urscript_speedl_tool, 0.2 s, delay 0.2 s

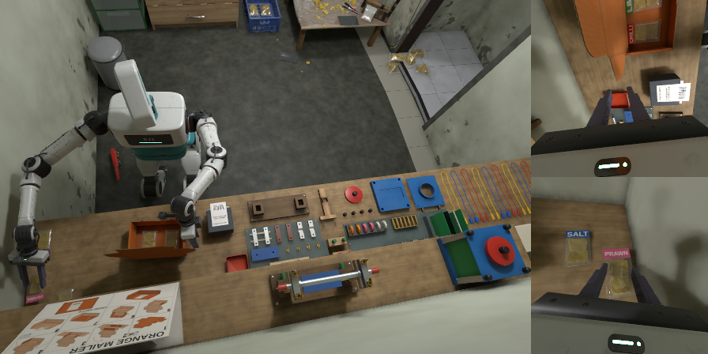R -828 1511 87, -7 73 -68, -100 -5 5, 56. L -147 1304 246, 11 96 -26, -10 28 96, 36. Base. Camera 2326, 10 92 38, 99 -10 0

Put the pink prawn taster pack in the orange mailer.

speedl(in_tool([0.000, 0.000, 0.000, 0.00, 0.00, 0.00]), a=5) # right
rq_move(137) # right
speedl(in_tool([0.000, 0.000, 0.000, 0.00, 0.00, 0.00]), a=5) # left
rq_move(183) # left
set_base([0.000, 0.000, 0.00])
